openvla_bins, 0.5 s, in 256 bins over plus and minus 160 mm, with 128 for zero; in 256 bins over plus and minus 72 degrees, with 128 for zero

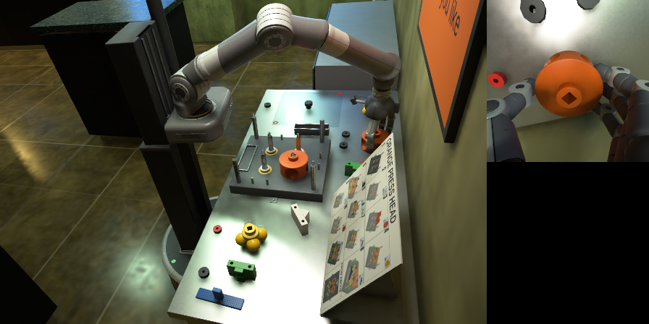R 490 -94 1300, 13 76 63, 56 -59 58, 93, tips 0 -57 176, 30 45 177, 0 58 178, -30 45 177. Base. Camera 863, -14 -76 -63

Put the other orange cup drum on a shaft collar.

125 110 113 128 128 128 130 128 123 129 128 127 128 128 129 129 128 128 129 128 128 128
